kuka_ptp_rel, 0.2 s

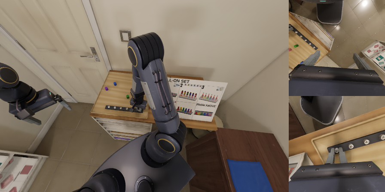R joints -21 41 -32 126 1 16 50, 355 -222 29, 0 0 -100, 82 57 0, 13. L joints -16 13 4 95 -20 80 25, 413 167 324, 0 0 -100, 0 100 0, 110. Torso joints 586. Base. Head -35 55. Camera 31 -41 739, 47 -33 -82, -58 -82 0

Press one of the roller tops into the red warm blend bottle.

R: GRIP(0.0)
